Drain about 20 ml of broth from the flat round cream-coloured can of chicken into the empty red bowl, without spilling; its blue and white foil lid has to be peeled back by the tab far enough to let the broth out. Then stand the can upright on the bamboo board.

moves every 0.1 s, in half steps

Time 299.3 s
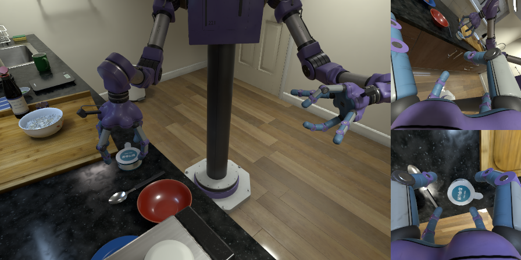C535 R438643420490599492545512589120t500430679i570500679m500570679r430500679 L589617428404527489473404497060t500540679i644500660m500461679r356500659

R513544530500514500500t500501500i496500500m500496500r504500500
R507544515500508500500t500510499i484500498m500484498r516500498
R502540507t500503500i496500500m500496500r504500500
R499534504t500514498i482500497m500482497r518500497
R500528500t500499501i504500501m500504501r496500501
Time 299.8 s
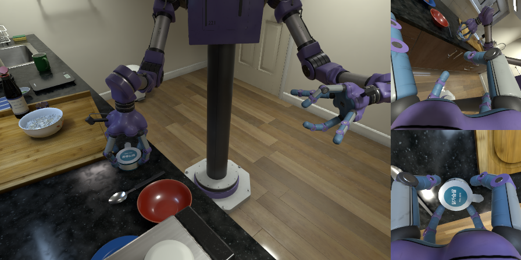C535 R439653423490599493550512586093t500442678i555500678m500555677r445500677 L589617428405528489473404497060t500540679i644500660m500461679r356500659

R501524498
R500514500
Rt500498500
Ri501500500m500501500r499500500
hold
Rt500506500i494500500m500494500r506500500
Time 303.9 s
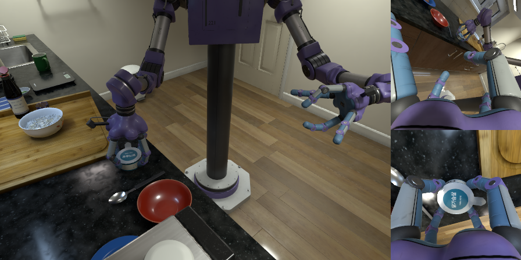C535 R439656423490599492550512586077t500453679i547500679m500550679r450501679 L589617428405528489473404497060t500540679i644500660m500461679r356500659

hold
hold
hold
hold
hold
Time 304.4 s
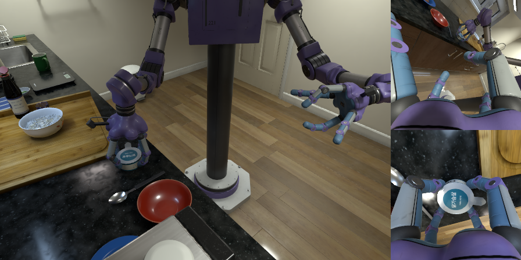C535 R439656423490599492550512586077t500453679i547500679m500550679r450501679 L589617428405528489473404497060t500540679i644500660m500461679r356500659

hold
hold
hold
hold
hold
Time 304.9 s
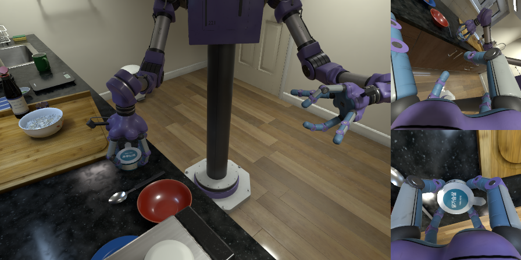C535 R439656423490599492550512586077t500453679i547500679m500550679r450501679 L589617428405528489473404497060t500540679i644500660m500461679r356500659

hold
hold
hold
hold
hold
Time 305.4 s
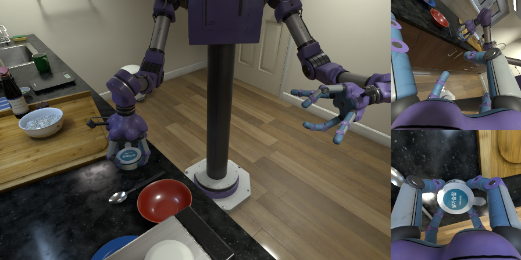C535 R439656423490599492550512586077t500453679i547500679m500550679r450501679 L589617428405528489473404497060t500540679i644500660m500461679r356500659

hold
hold
hold
hold
hold
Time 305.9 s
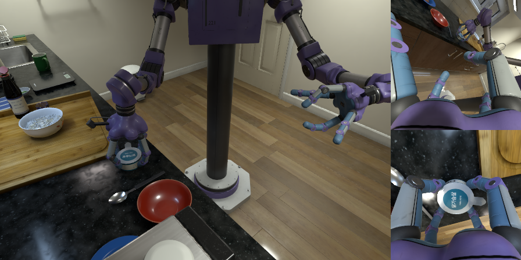C535 R439656423490599492550512586077t500453679i547500679m500550679r450501679 L589617428405528489473404497060t500540679i644500660m500461679r356500659

hold
hold
R500476500 L496502499t500497500i502500498m500502500r498500498
R502450501498500499500 L491502495t500488500m500511500
R511430498487500502500 L487502493t500488500m500511500
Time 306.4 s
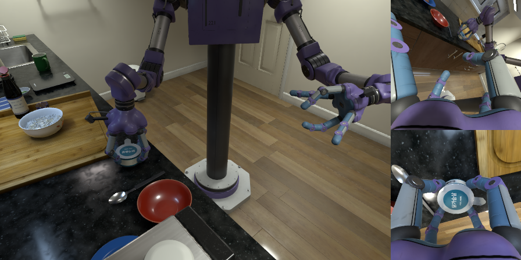C535 R439649423490599491550513586077t500453679i547499679m499550679r450502679 L588617427404527489473404497048t500533679i643500660m500465679r357500660

R522426497475502506500 L484504492500502500500t500487500m500512500
R532432499468504506500 L478506490499502502500t500494500m500505500
R537444496469508504500 L475504487499502502500t500495500m500505500
R545464493480518502500 L475504487t500498499m500503499
R548480490494530498500 L476506485498502499500t500493497i501500499m500509496r499500499
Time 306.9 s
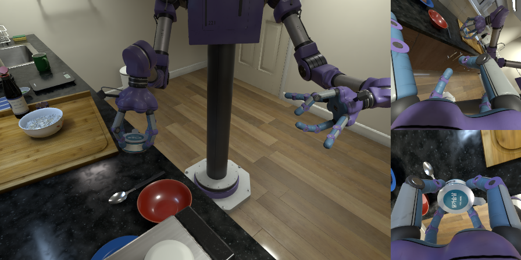C535 R449635421484594470557534575077t500453679i547499679m499550679r450502679 L582618424404526491474404498028t500523679i643500660m500475678r357500660

R551492488502534494500 L476508485t500497499i503500497m500503499r497500497
R549496488505536493500 L473504486500502500500t500495498i500500499m500507497r500500499
R546498489505536491500 L475504487500502500500t500494496i497500503m500510495r503500503
R547498487505534491500 L475506487500502500500t500504501i503500497m500498502r497500497
R546498489506534494500 L474506489t500506503i505500496r495500496
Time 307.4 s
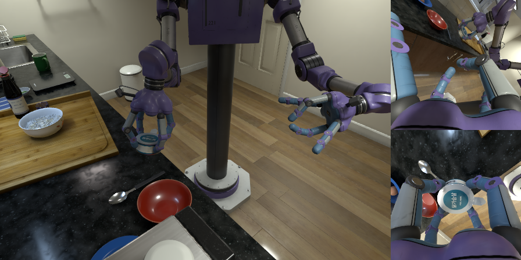C535 R461635419482596479580526553077t500453679i547499679m499550679r450502679 L575620420404526493474403498016t500518676i641500662m500483676r359500662

R548498490506534494500 L475504487500502500500i506500494r494500494
R548498490505534493500 L475504487
R546498489505534491500 L473504486500502500500i502500498r498500498
R546498489505536491500 L474504489
R546496489505536491500 L472504488
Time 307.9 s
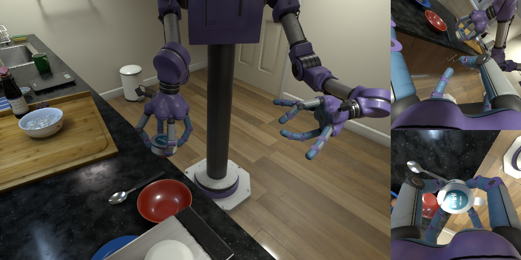C535 R474634416484598490595518525077t500453679i547499679m499550679r450502679 L568621417404526494474403499026t500523679i646500657m500478679r354500657

R546498491505534493500 L474504489500502500500
R546498489505534493500 L474504489
R546498489505536491500 L473504486498502499500
R546496489505536491500 L472504488
R546498489505534491500 L472504488501502498500
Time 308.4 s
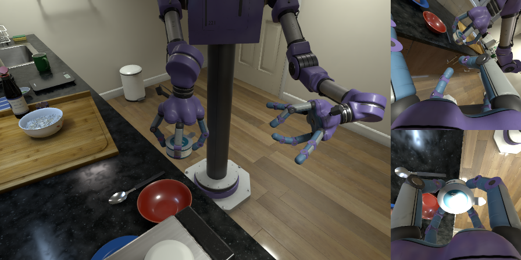C535 R487634414489599500599511494077t500453679i547499679m499550679r450502679 L561622414403526496474403500026t500523679i646500657m500478679r354500657

R546498489505534491500 L474504489
R545498488505534491500 L474504489500502500500
R544498490505534493500 L474504491
R546498489505536493500 L472502488
R546498489503536491500 L472502488501502498500
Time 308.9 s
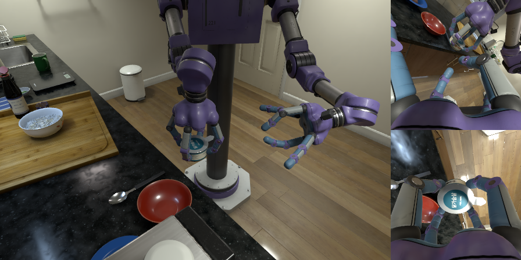C535 R499634411496600507592506462077t500453679i547499679m499550679r450502679 L554623411403526498474403500026t500523679i646500657m500478679r354500657

R545496488503534491500 L472504490
R544498490505534491500 L472504490
R546496491505536491500 L474504491
R544498490503534491500 L474504491501502498500
R537498492503528492500 L477502494
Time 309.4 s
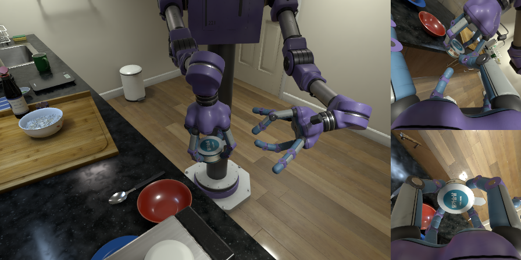C535 R511634409507599511576502435077t500453679i546499679m499550679r450502679 L547624408404527500473404500026t500523679i646500657m500478679r354500657

R528498493502522494500 L481500493
R517498495 L485504495
L489502496
R500500500500500500500 L494500498
L498498499
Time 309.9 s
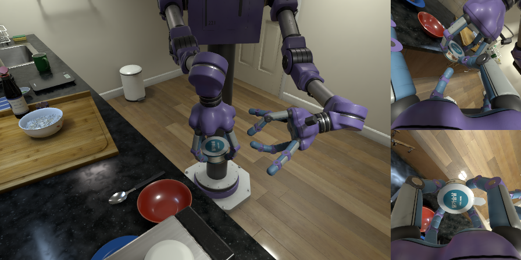C535 R514633408509599511571501430077t500453679i546499679m499550679r450502679 L544624408404527500473404500026t500523679i646500657m500478679r354500657

hold
hold
hold
hold
hold
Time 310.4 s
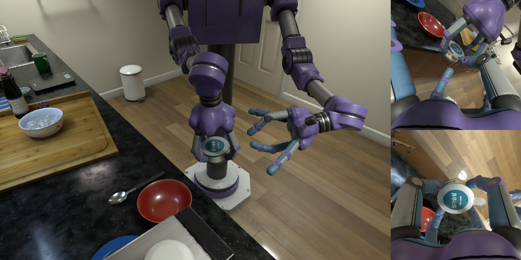C535 R514633408509599511571501430077t500453679i546499679m499550679r450502679 L544624408404527500473404500026t500523679i646500657m500478679r354500657

hold
L483506500504500501500
L466512501508498503500
L455516501509498503500
L458514500508498503500
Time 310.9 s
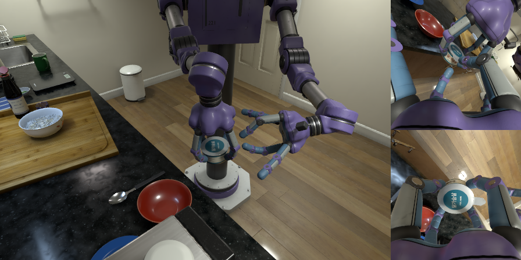C535 R514633408509599511571501430077t500453679i546499679m499550679r450502679 L537627408403525501475403494026t500523679i646500657m500478679r354500657

L462508499504498501500
L470506500
L477504500
L481504500
L489502500
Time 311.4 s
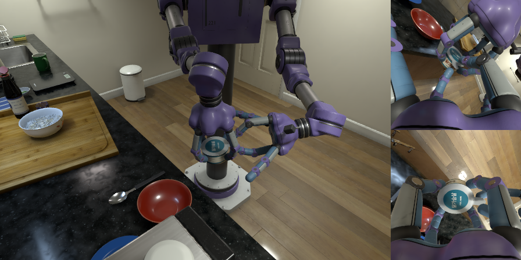C535 R514633408509599511571501430077t500453679i546499679m499550679r450502679 L530628408403525500475403493026t500523679i646500657m500478679r354500657

hold
L500500500
hold
hold
hold
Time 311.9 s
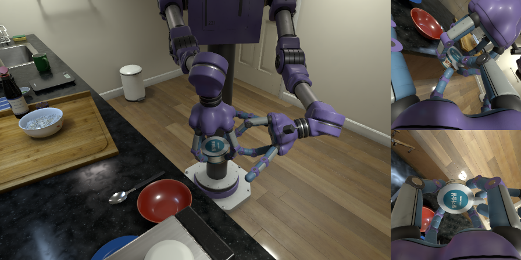C535 R514633408509599511571501430077t500453679i546499679m499550679r450502679 L530628408403525500475403493026t500523679i646500657m500478679r354500657

Lt500494500m500504500
hold
Lt500494500m500505500
Lt500494500m500505500
Lt500494500m500505500
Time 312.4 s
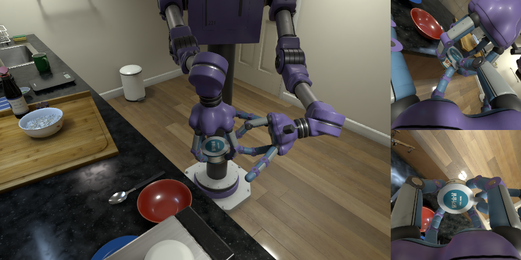C535 R514633408509599511571501430077t500453679i546499679m499550679r450502679 L530628408403525500475403493012t500515679i646500657m500483679r354500657

Lt500494500m500505500
Lt500494500m500505500
Lt500494500m500506500
Lm500506500
Lt500496500m500506500
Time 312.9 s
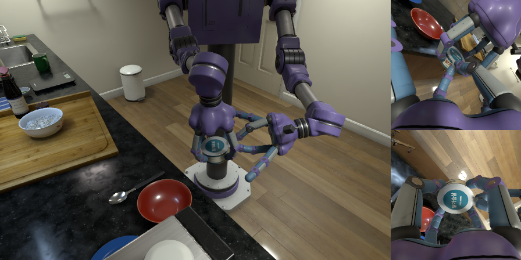C535 R514633408509599511571501430077t500453679i546499679m499550679r450502679 L530628408403525500475403493000t500508680i646500657m500489680r354500657

Lt500494500m500508501
Lm500509499
Lt500488494i499500501m500514491r501500501
Lt500476487i494500505m500530481r506500505
Lt500467480i492500506m500542469r508500506
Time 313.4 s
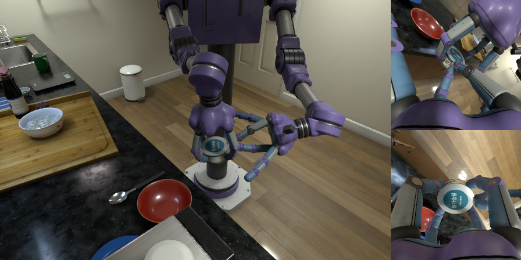C535 R514633408509599511571501430077t500453679i546499679m499550679r450502679 L530628408403525500475403493000t500506682i643500660m500489683r357500660

Lt500467480i492500506m500545468r508500506
Li492500506m500545467r508500506
Li492500506r508500506
Li492500505r508500505
Li492500505r508500505
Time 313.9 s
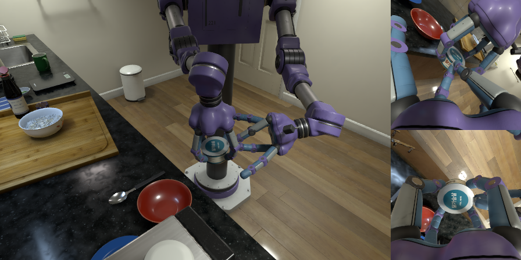C535 R514633408509599511571501430077t500453679i547499679m499550679r450502679 L530628408403525500475403493000t500505682i630500669m500490683r370500669

Li492500505r508500505
Li492500505r508500505
Li492500504r508500504
Li491500504r509500504
Li493500503r507500503
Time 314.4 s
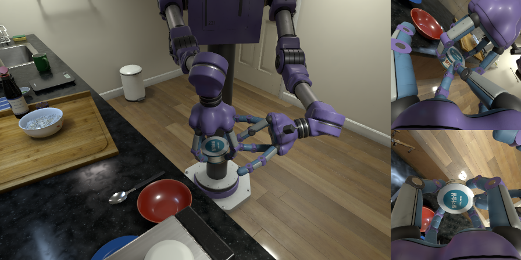C535 R514633408509599511571501430077t500453679i547499679m499550679r450502679 L530628408403525500475403493000t500505682i618500675m500490683r382500675

hold
hold
hold
hold
hold
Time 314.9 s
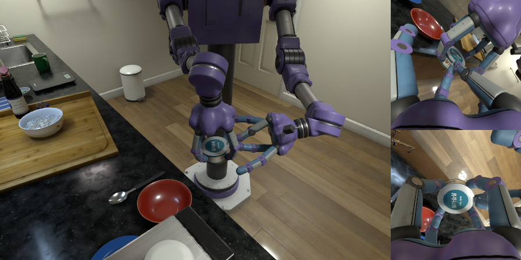C535 R514633408509599511571501430077t500453679i547499679m499550679r450502679 L530628408403525500475403493000t500505682i616500677m500490683r384500676

L496496499501500498500
L494490500499500496500
L492488499500500494500
L492490499501500492500
L490490499501502492500
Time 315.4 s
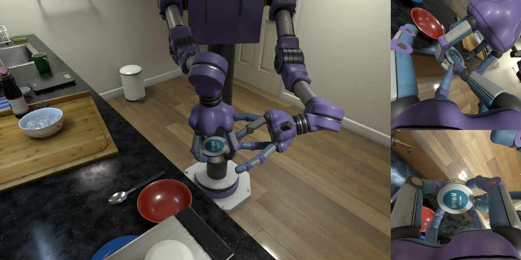C535 R514633408509599511571501430077t500453679i546499679m499550679r450501679 L528626407405530500470405493000t500505682i616500677m500490683r384500677

L487490500500502494500
L485490499500500494500
L485490501500500494500
L483488500500500494500
R504500501 L485492501500500494500
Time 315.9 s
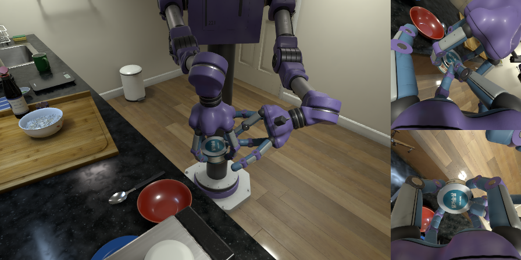C535 R514633408509599511571501430076t500453679i546499679m499550679r450501679 L525624407407536501464407493000t500505682i616500677m500490683r384500677

L488492498499500496500
L490492499499502496500
L489494500
L489492500499500496500
L489492500
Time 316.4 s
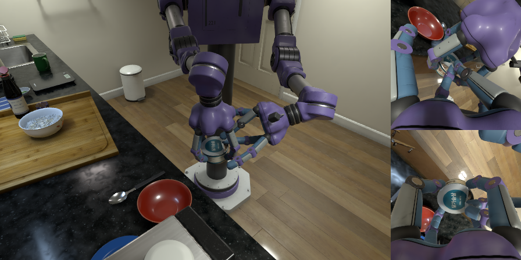C535 R514633408509599511571501430076t500453679i546499679m499549679r450501679 L523622407408539501461408494000t500505682i616500677m500490683r384500677

L490494499
L494498498
L498498499
hold
hold
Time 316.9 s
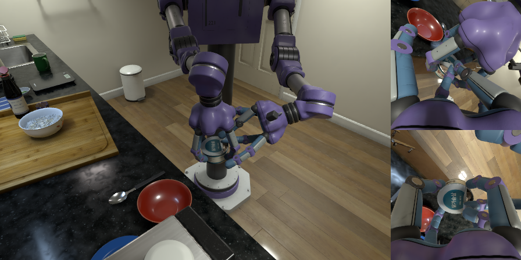C535 R514633408509599511571501430076t500453679i546499679m499549679r450501679 L522621407408540501460408494000t500505682i616500677m500490683r384500677

hold
hold
hold
hold
hold
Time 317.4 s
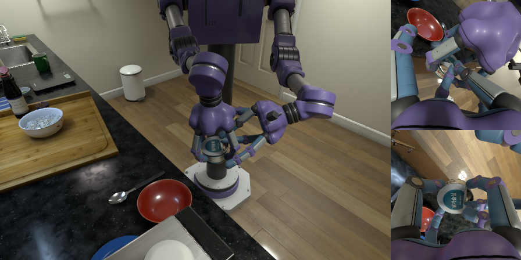C535 R514633408509599511571501430076t500453679i546499679m499549679r450501679 L522621407408540501460408494000t500505682i616500677m500490683r384500677

hold
hold
hold
hold
hold
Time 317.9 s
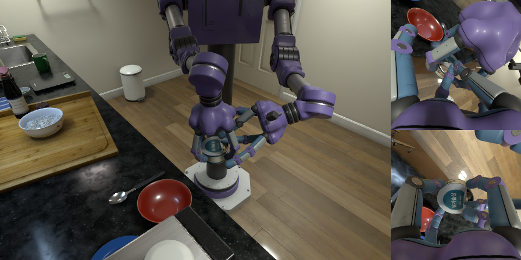C535 R514633408509599511571501430076t500453679i546499679m499549679r450501679 L521621407408540501460408494000t500505682i616500677m500490683r384500677

hold
hold
hold
hold
hold
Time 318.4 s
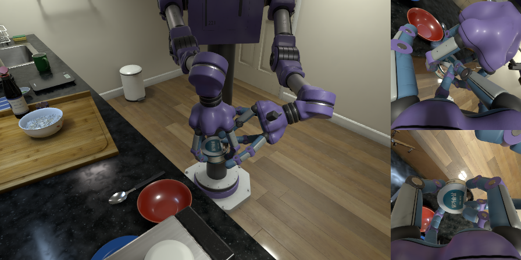C535 R514633408509599511571501430076t500453679i546499679m499549679r450501679 L522621407408540501460408494000t500505682i616500677m500490683r384500677

hold
Lt500471482i502500499m500542470r498500500
Lt500486491i512500494m500526482r488500494
Lt500503497i519500489m500504493r478500488
Lt500511498i524500486m500491498r478500486
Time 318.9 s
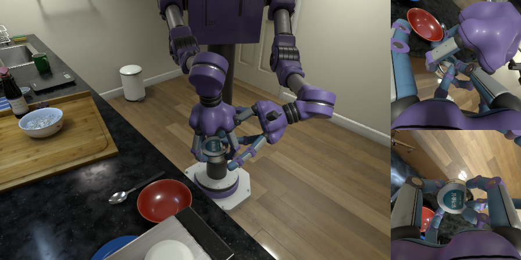C535 R514633408509599511571501430076t500453679i546499679m499550679r450501679 L521621407408539501461408494000t500507680i629500670m500489681r368500669

Lt500511497i520500486m500494496r484500489
Lt500513498i513500490m500493497r493500494
Lt500511499m500495499r491500492
Lt500510501m500493503r495500496
L503488499t500510503m500490506r495500496
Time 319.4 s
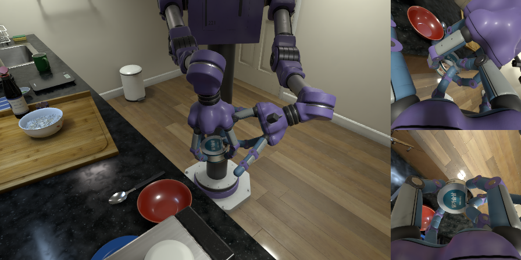C535 R514632407511599510572500430077t500453679i546499679m499549679r450501679 L522623407408539501461408493004t500514675i646500657m500491673r357500660

L517480500t500509504m500488507r497500497
L537472498t500509505m500488507
R501508503502502505500 L556468499497500501500m500495503r498500498
R502500501 L568474499499500504500t500501502m500502500
L575480499500500511500t500494500m500504499
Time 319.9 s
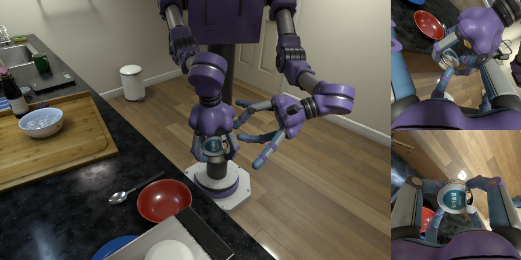C535 R514633408510599511571501430077t500453679i546499679m499550679r450501679 L535616407407537501463407494024t500524680i646500657m500480680r356500660

L568482499501500515500t500493499m500504499
L555488500501500515500t500494499
L536492500500500511500t500497499r497500497
L517498500m500501499
hold
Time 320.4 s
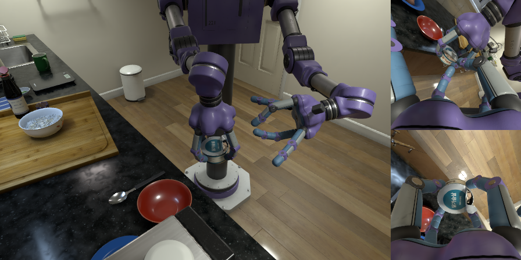C535 R514633408509599511571501430077t500453679i546499679m499550679r450501679 L545614407404529500471404493013t500516679i646500657m500484679r356500660

hold
hold
hold
hold
hold
